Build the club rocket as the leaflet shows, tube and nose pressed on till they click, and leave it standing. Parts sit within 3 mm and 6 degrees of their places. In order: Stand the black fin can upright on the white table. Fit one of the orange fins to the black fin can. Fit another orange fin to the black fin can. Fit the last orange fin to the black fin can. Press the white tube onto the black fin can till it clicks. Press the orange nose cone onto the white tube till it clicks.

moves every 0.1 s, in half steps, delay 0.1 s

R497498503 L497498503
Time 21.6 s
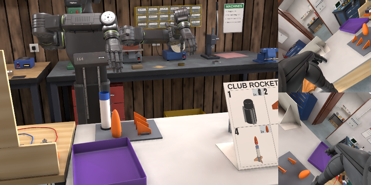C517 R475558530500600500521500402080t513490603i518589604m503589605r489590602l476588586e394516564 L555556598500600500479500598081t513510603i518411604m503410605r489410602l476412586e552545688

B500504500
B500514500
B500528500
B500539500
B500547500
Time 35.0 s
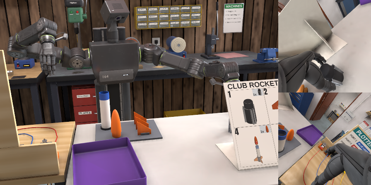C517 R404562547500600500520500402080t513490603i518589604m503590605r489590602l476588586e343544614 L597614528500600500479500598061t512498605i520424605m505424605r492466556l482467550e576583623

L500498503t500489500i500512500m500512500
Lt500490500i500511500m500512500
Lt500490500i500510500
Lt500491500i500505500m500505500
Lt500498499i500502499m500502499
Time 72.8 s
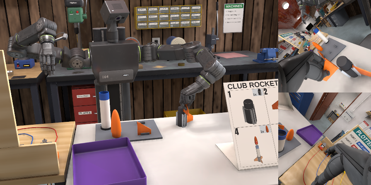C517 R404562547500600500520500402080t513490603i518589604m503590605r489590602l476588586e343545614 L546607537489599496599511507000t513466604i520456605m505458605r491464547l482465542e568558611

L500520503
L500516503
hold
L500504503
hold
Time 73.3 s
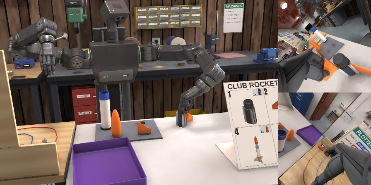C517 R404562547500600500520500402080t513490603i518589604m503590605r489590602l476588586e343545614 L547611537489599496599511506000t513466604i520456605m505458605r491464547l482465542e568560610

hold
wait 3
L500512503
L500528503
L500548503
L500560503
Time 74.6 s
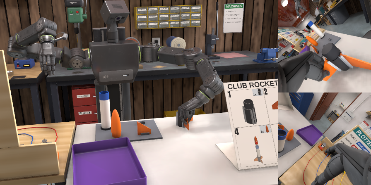C517 R404562547500600500520500402080t513490603i518589604m503590605r489590602l476588586e343545614 L547624537490599495599511511000t513466604i520456605m505458605r491464547l482465542e569567611

L522500513498450501500e549514561
L522498513500448500500
L520498514500448500500t502466478i497518490
L519498515498448501500
L517496517498448501500
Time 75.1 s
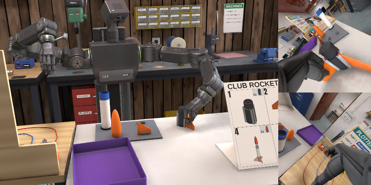C517 R404562547500600500520500402080t513490603i518589604m503590605r489590602l476588586e343544614 L551626539492599492589511544000t513466604i518455605m505458605r491464547l482465542e578568622

L517496520498448501500
L514498519498450501500
L513498521498450501500i496517491
L511498522500450500500e515466538
L510498523500448500500e512462535
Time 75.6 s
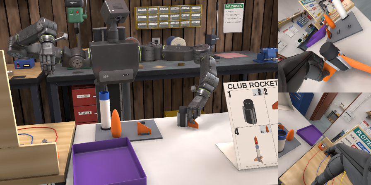C517 R404562547500600500520500402080t513490603i518589604m503590605r489590602l476588586e343544614 L555625542495599489568511572000t513466604i520456605m505458605r491464547l482465542e584564633

L508498525500448500500i495515492m498521484e509464532
L507498526500448500500e511480533
L504498526500450500500e510494529
L503498524498450501500i495514493e511506530
L501498523498448501500e510514526
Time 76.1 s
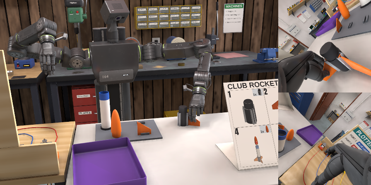C517 R404562547500600500520500402080t513490603i518589604m503590605r489590602l476588586e343544614 L557626547500599489539511592000t513466604i521456605m505458605r491464547l482465542e586559640

L500498524498448501500e507514520
L500498524500446500500t502466478i496517491
L499496523500446500500
L497498521497446500500
L496498522497448500500i496515492
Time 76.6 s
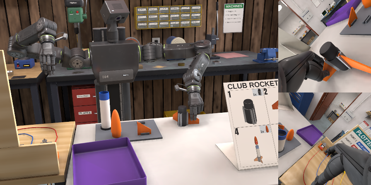C517 R404562547500600500520500402080t513490603i518589604m503590605r489590602l476588586e343544614 L557625551504599489504511599000t513466604i520456605m505458605r491464547l482465542e588561644

L493498522497448500500
L491498524500448500500
L490498522500448500500i497517491
L487498522500448500500
L486498520500448500500e484488458
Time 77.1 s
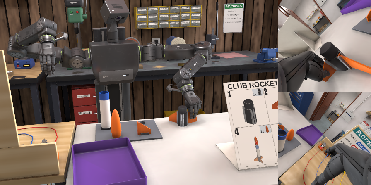C517 R404562547500600500520500402080t513490603i518589604m503590605r489590602l476588586e343544614 L556625556507599490468512594000t512466604i518456605m505458605r491464547l482465542e587563642

L483498520500448500500i496516492m498522484e482484452
L485498519502448499500e479484449
L483500517503452500500e474474443
L483500515503458500500e466450440
L488500511502468499500e468444448
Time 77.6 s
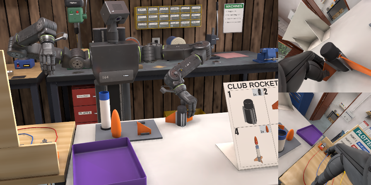C517 R404562547500600500520500402080t513490603i518589604m503590605r489590602l476588586e343545614 L553625559510599493437512577000t512466604i520456605m505458605r491464547l482465542e584561634

Le471450461
L501498504502502499500
L506498500500522500500
L506498500500524500500
hold
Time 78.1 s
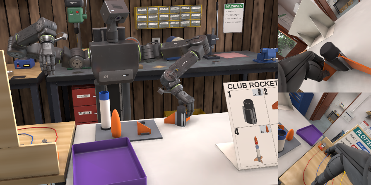C517 R404562547500600500520500402080t513490603i518589604m503590605r489590602l476588586e343544614 L552625560511599494430512571000t512466604i520456605m505458605r491464547l482465542e581553628

hold
hold
hold
hold
Lt500481492i498508497m499512493
Lt501500500i500501500m500501500
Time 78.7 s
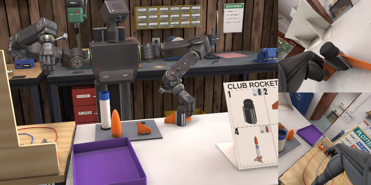C517 R404562547500600500520500402080t513490603i518589604m503590605r489590602l476588586e343544614 L553625560511599494436512576000t512466604i520456605m505458605r491464547l482465542e582553631

Lt500501500i500499500m500499500
Lt499501500i500498500m500498500
Lt499501499i500498499m500498499
Lt499502499i500497499m500498499
Lt500508500i500492500m500490500r500500502l500501503
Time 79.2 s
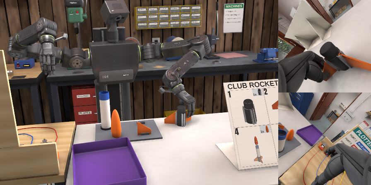C517 R404562547500600500520500402080t513490603i518589604m503590605r489590602l476588586e343544614 L553625560511599494436512576002t512469604i520454605m505455605r491464547l482465542e582553631

Lt500510501i500489501m500487501r500501503l500501502
Lr500502506l501502505
Lm500495500r500500504l500501502
Lr500500503l501502503
Lr500500502l501501502
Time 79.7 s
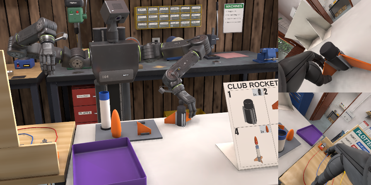C517 R404562547500600500520500402080t513490603i518589604m503590605r489590602l476588586e343544614 L553625560511599494436512576025t512479605i520442605m505442605r491465552l482467547e582553631

hold
Lr500500502l500500501
L500490500l500500501
L500472500r500500501
L498440501
L498406501l500499501e504462526
L484384500500504500500e497450521
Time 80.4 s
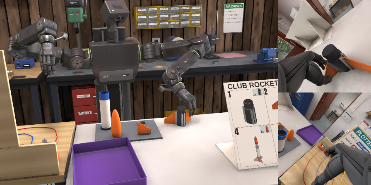C517 R404562547500600500520500402080t513490603i518589604m503590605r489590602l476588586e343544614 L553622560511599494436512575025t512480605i520442605m505442605r491466555l482468549e582552632

L456382496501512502500e484434506
L423404491501520502500e464426481
L392438486501526502500e453436456
L372470479500532503500e444454437
L363488469500536503500e440470425
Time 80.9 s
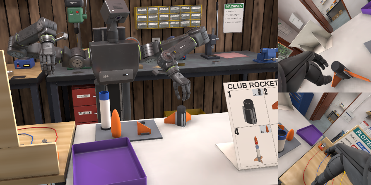C517 R404562547500600500520500402080t513490603i518589604m503590605r489590602l476588586e343544614 L543602558510599493442511581025t512480605i520442605m505442605r491466555l482467550e578540632

L367496455501538504500e431480419
L375500437501538504500e431490419
L386500419501538504500e430500420
L400500402498538504500e435520424
L411504389498538504500
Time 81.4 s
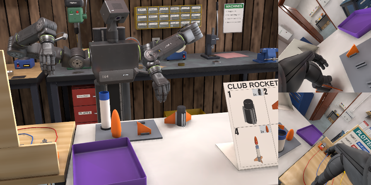C517 R404562547500600500520500402080t513490603i518589604m503590605r489590602l476588586e343544614 L517600548506600492464509593025t512480605i520442605m505442605r491466555l482467550e565535616

L421510383500536506500
L436526397498530504500
L455550425498522504500
L474562456
L493558480
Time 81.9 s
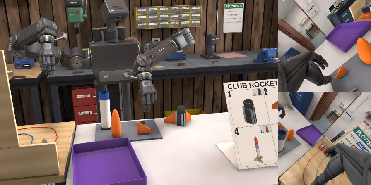C517 R404562547500600500520500402080t513490603i518589604m503590605r489590602l476588586e343544614 L501604527502600493485508599025t512480605i520442605m505442605r491466555l482467550e552542603

L500542494
hold
hold
L501502502
hold
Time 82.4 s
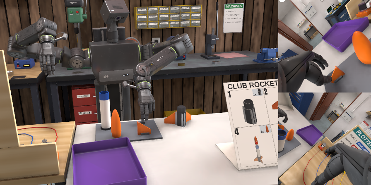C517 R404562547500600500520500402080t513490603i518589604m503590605r489590602l476588586e343544614 L500612525501600492488508599025t512480605i520442605m505442605r491466555l482467550e551547600

hold
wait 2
L501512502e496500498
L501528502500502500500
L501546502
L503556503
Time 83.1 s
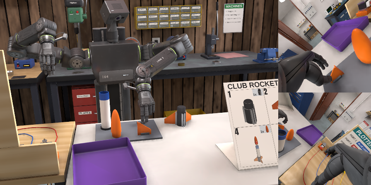C517 R404562547500600500520500402080t513490603i518589604m503590605r489590602l476588586e343544614 L500615524501600492488508599025t512480605i520442605m505442605r491466555l482467550e551548600

L503552503
L501540502
L501524502498500501500
hold
hold
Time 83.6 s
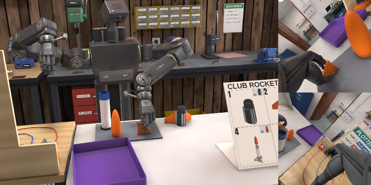C517 R404562547500600500520500402080t513490603i518589604m503590605r489590602l476588586e343544614 L500623524501600492489508599025t512480605i520442605m505442605r491466555l482467550e550553598

hold
hold
Lt500494500i499506500m500505500
hold
Lt500494500i500506500m500505500
Lt500495500i500506500m500506500
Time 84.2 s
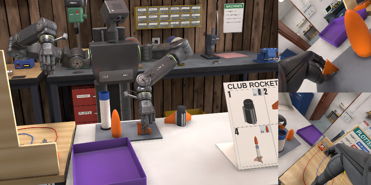C517 R404562547500600500520500402080t513490603i518589604m503590605r489590602l476588586e343544614 L500624524501600491489509599016t512475605i520447606m505446605r491466555l482467550e550553598

Lt500495500i500506500m500505500
Lt500495500i500506500m500506500
Lt500494500i500506500m500506500
Lt500494500i500505500m500506500
Lt501493497i499505498m500503498
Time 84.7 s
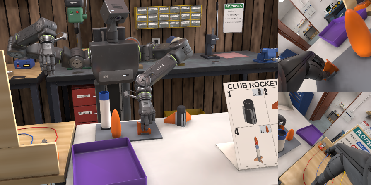C517 R404562547500600500520500402080t513490603i518589604m503590605r489590602l476588586e343544614 L500623524501600491489509599001t512468605i520455606m505454606r491466555l482467550e550553598

Lt503477489i497512494m499509494r500500498l501500498
L503490503t506465478i495518490m499516489
L503474503t506463475i494520489m499517489r500500498l501500498
L510454505500508500500t506463475m499518488r500500498l500500498
L525438510497522500500i494521488r500500498e532464528
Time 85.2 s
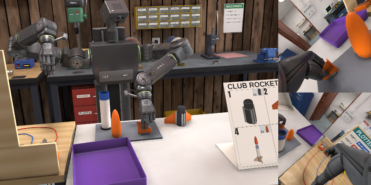C517 R404562547500600500520500402080t513490603i518589604m503590605r489590602l476588586e343544614 L500622524501600491489509599000t512465604i520456606m504455605r491466553l483467548e551553598

L539438514498534501500t507465476r500500498l500500498
L550450517498542501500r500500498
L554464519498546501500
L557474519498548501500r500500498l500499498
L557478519498550501500
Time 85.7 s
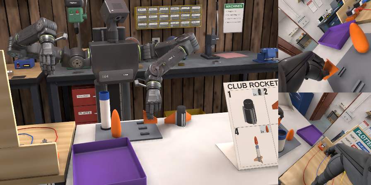C517 R404562547500600500520500402080t513490603i518589604m503590605r489590602l476588586e343544614 L508612527499600491513509599000t512465604i520456605m505455605r492466550l482467546e560547606

L557478519498550501500
L557478519498548501500r500499498l500499498
L557478519498548501500
L557480519498548501500
L556480518497550503500
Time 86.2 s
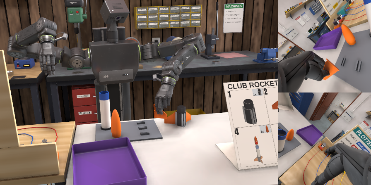C517 R404562547500600500520500402080t513490603i518589604m503590605r489590602l476588586e343544614 L519608530495600492545510589000t512465604i520456605m505455605r492465547l482465543e570548615

L556480518497550503500r500499499
L557480519497550503500
L557480519498550501500e513530512
L557480519498550501500
L556478518497550500500
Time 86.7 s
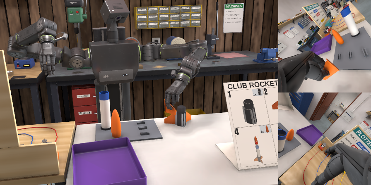C517 R404562547500600500520500402080t513490603i518589604m503590605r489590602l476588586e343544614 L530604534491599493572511569000t512465604i520456605m505455605r492464547l482465543e577557621

L554478519497550500500
L554480519498550501500
L554480519498550501500
L550484517498546501500
L543486515498540501500
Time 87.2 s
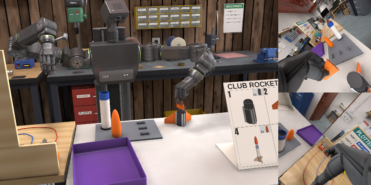C517 R404562547500600500520500402080t513490603i518589604m503590605r489590602l476588586e343544614 L541600537488599495591513540000t512465604i520456605m505455605r492464547l482465543e577561620

L533498513498530501500
L521510508500520500500
L511514506
L505512503
hold
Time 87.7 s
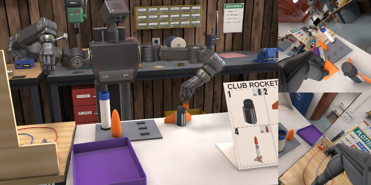C517 R404562547500600500520500402080t513490603i518589604m503590605r489590602l476588586e343544614 L546601539486599497596514524000t512465604i520456605m505455605r492464547l482465543e574563617

hold
hold
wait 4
Lt506465477i493522488
hold
hold
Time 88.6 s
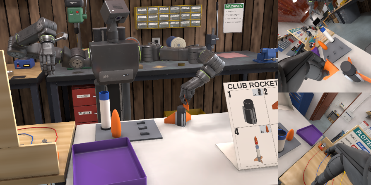C517 R404562547500600500520500402080t513490603i518589604m503590605r489590602l476588586e343544614 L547601539487599497596514524000t512465604i521456606m505455605r492464547l482465543e574563617

L500508503500498500500
L500518503501496502500
L501528502504492502500
L501534502504492502500
Re500498500 L501536502e499510498
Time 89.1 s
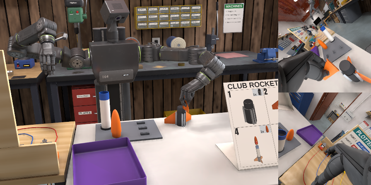C517 R404562547500600500520500402080t513490603i518589604m503590605r489590602l476588586e343544614 L547604539486599498595514526000t512465604i521457606m505455605r492464547l482465543e575564617

L500534503501496502500
L500526503
L500522503
hold
hold
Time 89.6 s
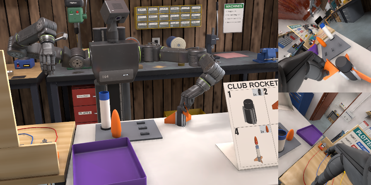C517 R404562547500600500520500402080t513490603i518589604m503590605r489590602l476588586e343544614 L547610539485599499595514529000t512465604i521457606m505455605r492464547l482465543e575566617

L501502502
hold
hold
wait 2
L500508503t507465477i493522487
L500520503
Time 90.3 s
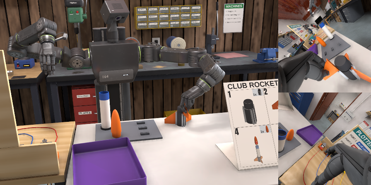C517 R404562547500600500520500402080t513490603i518589604m503590605r489590602l476588586e343544614 L547611539485599499595514529000t512465604i521456606m505455605r492464547l482465543e575567617

L500538503
L500550503
L500556503
L500556503
L500546503
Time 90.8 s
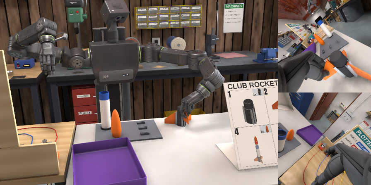C517 R404562547500600500520500402080t513490603i518589604m503590605r489590602l476588586e343544614 L547618539485599499595515529000t512465604i520457606m505455605r492464547l482465543e574570617

L500532503
L500518503
hold
hold
hold
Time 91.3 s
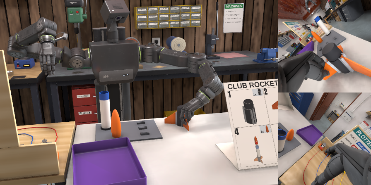C517 R404562547500600500520500402080t513490603i518589604m503590605r489590602l476588586e343544614 L547625539485599499595514529000t512465604i520457606m505455605r492464547l482465543e574574617

hold
Lt503480491i496512494m499510495
Lt501500500i500501500m500501500
Lt500501500i501499500m500499500
Lt501501500i503499500m500498500
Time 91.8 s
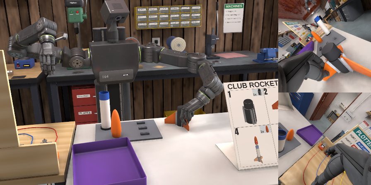C517 R404562547500600500520500402080t513490603i518589604m503590605r489590602l476588586e343544614 L547625539485599498595514529000t512467604i519455606m505455605r492464547l482465543e574574617

Lt500501499i501498499m500498499
Lt500502499i500498499m500498499
Lt500508500i500491499m500492500r500500501l500501503
Lt500513501i500486500m500487501r500501505
Lt500517501i500483501m500483501r500501504l501501505
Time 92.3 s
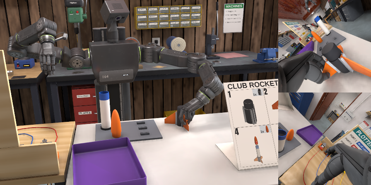C517 R404562547500600500520500402080t513490603i518589604m503590605r489590602l476588586e343544614 L547625539485599498595514529011t512472604i520449605m505448605r492465547l481466544e574574617

Lt500518500i500483500m500482500r500501506
Lt500518500i500483500m500482500l500500502
Lt500513500i500488500r500501504l500500501
Lm500494500r500500502l500500501
hold
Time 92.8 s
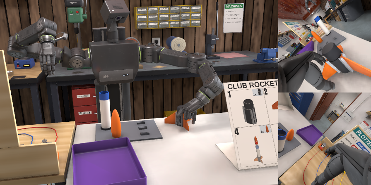C517 R404562547500600500520500402080t513490603i518589604m503590605r489590602l476588586e343544614 L547625539485599498595514529061t512497605i520424606m505423606r492466555l482466548e574574617

Ll500500501
hold
L498490501
L498474501e499484493
L498444501e503472500
L500412503e505454503
L500386503
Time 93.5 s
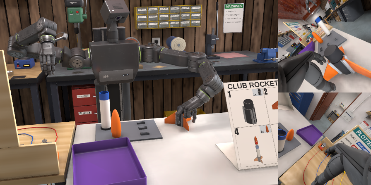C517 R404562547500600500520500402080t513490603i518589604m503590605r489590602l476588586e343544614 L547622539485599498595515529063t512499605i520423606m505422606r492466555l482466549e574572617

L497370503
L486366505500496500500
L470368505502490499500
L447380507502482499500e502440511
L419398508503474497500
